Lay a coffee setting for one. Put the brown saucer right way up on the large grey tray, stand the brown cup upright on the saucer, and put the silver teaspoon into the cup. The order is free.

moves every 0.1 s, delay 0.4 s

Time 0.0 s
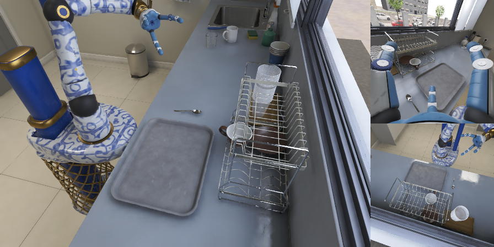C544 R477590464552512415418535454142t500418647i571541647m429541647e388568461

hold
R503503497502501500500t500506500i495497500m505497500
R509509492506501499500t500512500i490494500m510494500
R516516486511502498500t500511500i490494500m510494500
R520522481515503498500t500509499i491495499m509495499
R524525479517504498500t500506500i491495500m509495500
R526527478518504498500t500505500i490495500m510495500
R526528477518504498500t500506500i490494500m510494500
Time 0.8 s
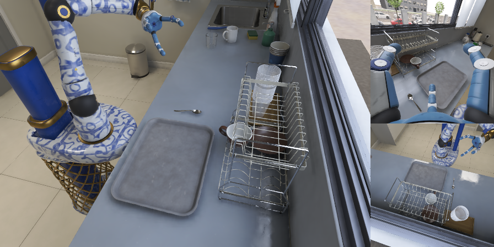C544 R480592462551516416418538457130t500427647i563536647m437536647e389568461

R525527477519503498500t500507500i490494500m510494500e511498494
R525527476519503498500t500508500i490494500m510494500e511499494
R525527476519503498500t500508500i490494500m510494500e512499494
R526527476519503498500t500508500i490494500m510494500
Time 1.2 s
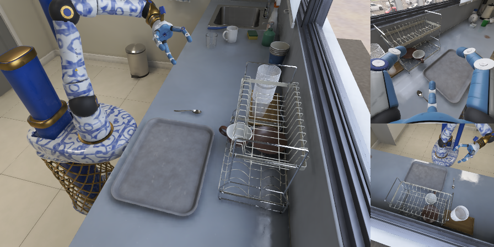C544 R490604453546535418417549474107t500436647i552530647m448530647e394568460

R526527476519503497500t500508500i490494500m510494500
R526528476519503497500t500508500i489494500m511494500
R526528476519503498500t500511500i490494500m510494500
R526528476519503498500t500512500i495497500m505497500
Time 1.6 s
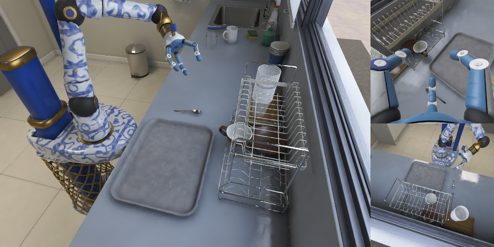C544 R500616444543554427417556493082t500446647i540523647m460523647e399568459

R526528475519504497500t500512500i496498500m504498500
R526528475519504497500t500509500i499499500m501499500
R526529475519503497500t500506498i490494496m510494496
R524528476518503497500t500502500i499500500m501500500
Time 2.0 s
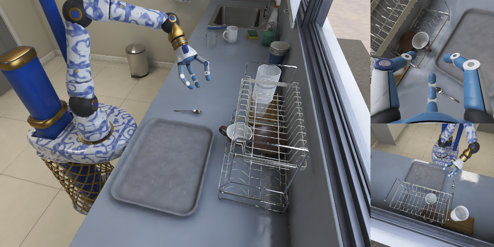C544 R511629434541570442419558513055t500457647i528516647m472516647e406568458

R523526477517503497500t500503499i497498499m504498499e527506489
R519522481514502498500t500511497i490494496m510494496e523506489
R514516486511501498500t500501501i503502501m497502501e517505489
R508509492507501499500t500499502e509503492
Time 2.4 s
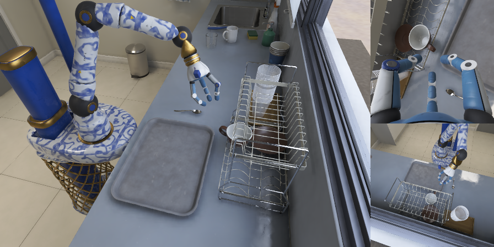C544 R522641425540582459423554533039t500469646i522512645m478512645e417570456

R503503498503500499500t500496502
hold
hold
hold
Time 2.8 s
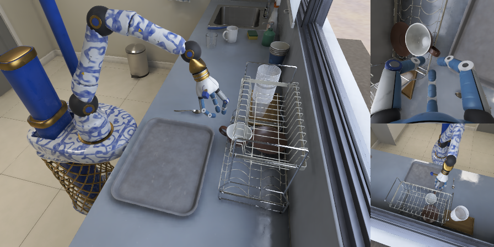C544 R529650418541587473426549546032t500473646i520511645m480511645e427573452

R506509495500499500500
R513518490500498500500
R517524487500497500500
R516524488500497500500e521509490
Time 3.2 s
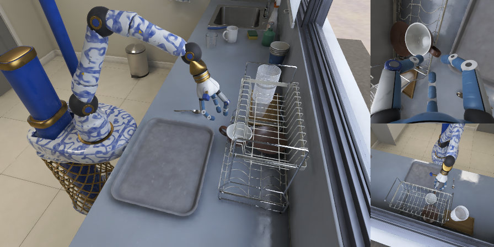C544 R529650418541587474426549547042t500471647i525515647m475515647e428573451

R512522491e517507488
R508520494e512505489
R504518496e508504490
R503515497e507503491
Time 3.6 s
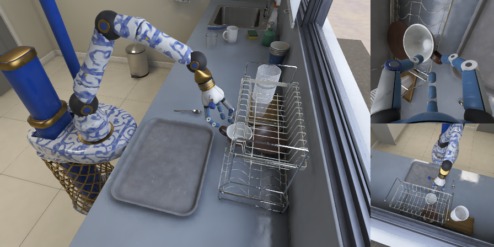C544 R535657414542588475424548544042t500471647i525515647m475515647e434576450

R502509498e504502495
Re502501498
R500500501
Rt500503500i497498500m503498500
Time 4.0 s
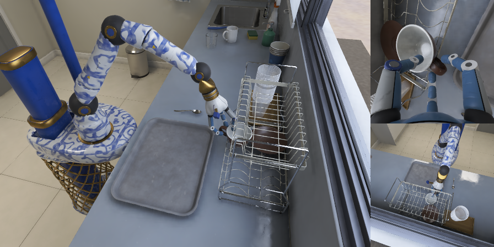C544 R538666412542587475424548543042t500471647i525515647m475515647e440579446

Rt500505500i496497500m504497500
Rt500505500i495497500m505497500
Rt500505500i495497500m505497500
Rt500505500i495497500m505497500
Rt500505500i495497500m505497500
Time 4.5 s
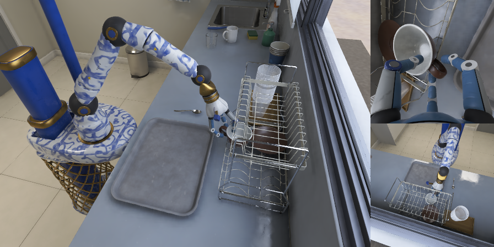C544 R539667412542587476424549543041t500472647i525514647m475514647e441580444

Rt500505500i495497500m505497500
Rt500505500i495497500m505497500
Rt500505500i495497500m505497500
Rt500505500i495497500m505497500
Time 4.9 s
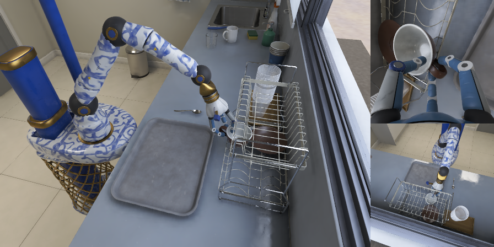C544 R539667412542587476424549543028t500478647i519511647m481511647e441579444

Rt500505500i495497500m505497500
Rt500505500i495497500m505497500
Ri495497500m505497500
Rt500505497i494496496m506496496
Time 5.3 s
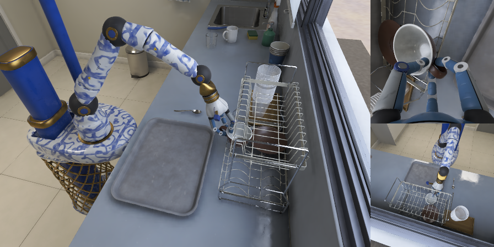C544 R539667412542587476424549543014t500485647i513507647m487507647e441579444

Rt500513492i484490488m516490488
Rt500522486i476485479m524485479
Rt500524484i474484477m526484477
Rt500523485i475484478
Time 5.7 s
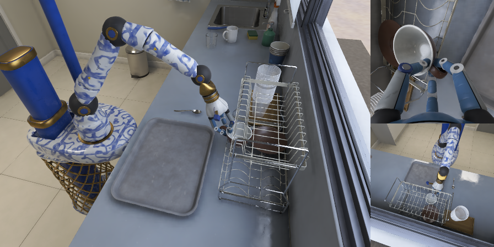C544 R539667412542587476424549543006t500489648i509506648m491505648e441579444

Ri476484479m525484479
Rt500522486i478484481
hold
hold
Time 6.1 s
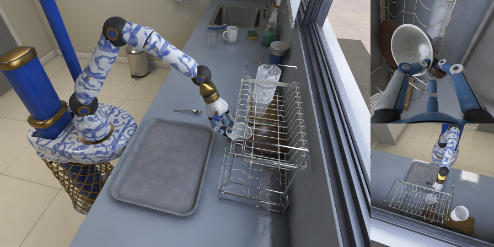C544 R539667412542588476424548543000t500490646i505505645m495504645e441580444

hold
R500498500
hold
R499498500
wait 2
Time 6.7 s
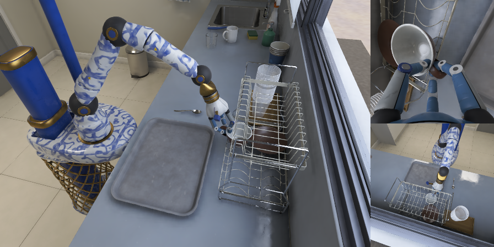C544 R539667412542588476424548543000t500490646i503505644m496505645e441580444

hold
Re499498495
R500500500e498497485
R499500499501500500500e498496478
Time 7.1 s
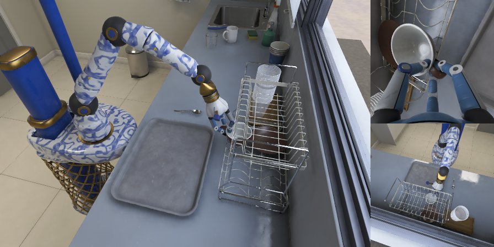C544 R538667412542588476424548543000t500490646i503505644m495505645e441579444

Re497496476
Re497497476
R500499501e498498475
Re498499475
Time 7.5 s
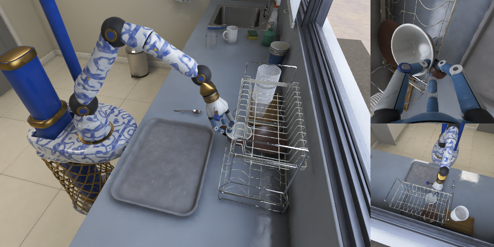C544 R539667412542587476424548543000t500490646i503505644m495505645e441579441

Re498500475
R499500500501500500500e498502474
Re499503474
Re499504473
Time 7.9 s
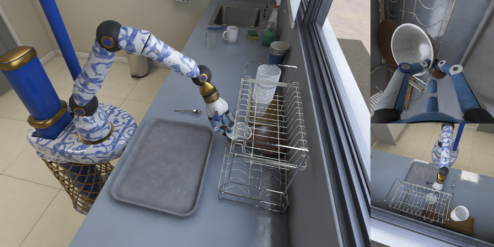C544 R539667412542588476424548543000t500490646i503505644m495505645e440578431

Re499506471
Re500508470
Re500510469
Re501513467
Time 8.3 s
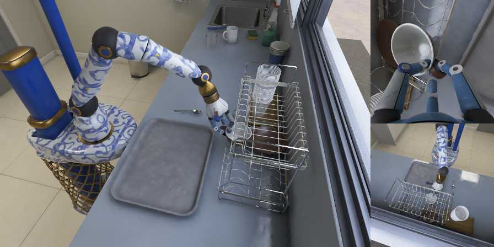C544 R538667412542588476424548543000t500490646i502505644m495505645e440579421

R499499501501500500500e502517465
Re503521464
Re504526464
R499498500e504527467
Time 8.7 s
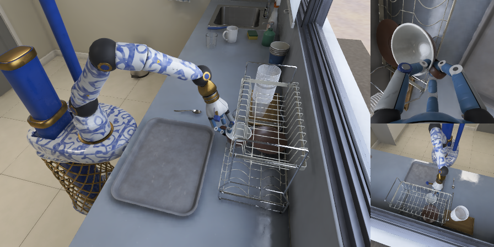C544 R539667412542588475424548543000t500490646i502505644m495504645e440582408

R496488501e498513482
R490480503
R476479507
R464484509500498500500
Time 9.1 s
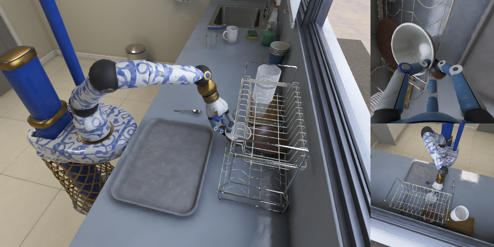C544 R538667412542588476424548543000t500490646i502505644m495504645e442591393

R457491508500492500500e463481492
R458497506500486501500
R465501502501483502500
R471502500501482502500m526486478
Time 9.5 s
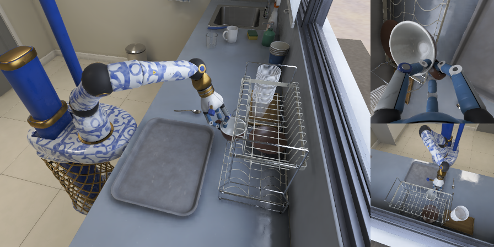C544 R532660413542588476424548543000t500490646i501505643m494503645e437591389

R476503498501481502500
R478503497501481502500
R479503497500481501500
R479504498500481501500m527487478e481520475
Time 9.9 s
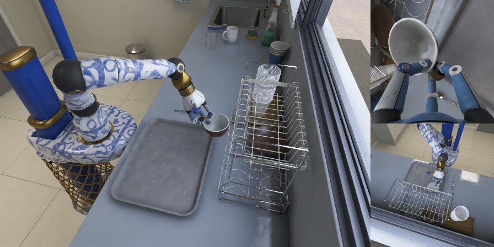C544 R516659416545588485416547527000t500490646i500505643m493502646e422585384

R479504498501481501500e483527471
R480506497501482502500e485528473
R481510498500482502500
R484515499500485501500
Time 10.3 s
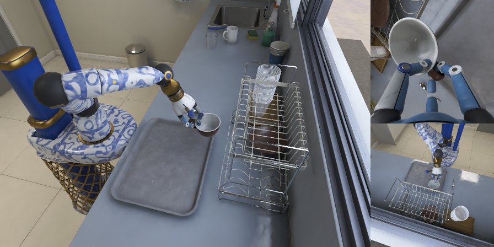C544 R506661415545589497411545503000t500490646i500505643m493502646e411589374

R491518499501491501500m527487477
R496518499m528487477
R499511501
hold
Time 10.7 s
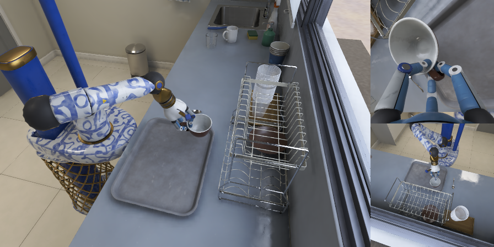C544 R498665414541591509412542480000t500490646i500505643m493502646e405600364

Rt500522487
R500499499500500499500
hold
Rm528488477
